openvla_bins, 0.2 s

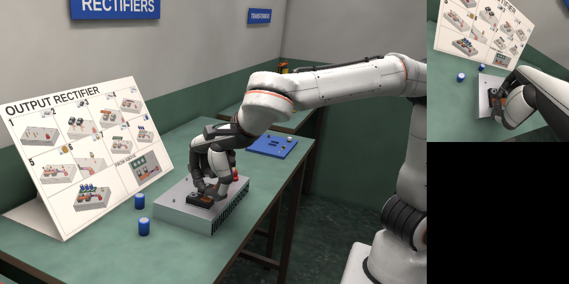R -14 121 807, -8 93 35, -56 -33 76, 0, tips 24 53 155, 26 79 157, 9 64 89, -15 61 80, -31 59 73. Base. Camera 476, 6 -93 -36

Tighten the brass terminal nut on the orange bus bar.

128 128 128 124 186 150 0 128 128 128 128 128 128 128 128 128 128 128 128 128 128 128 128 128 128
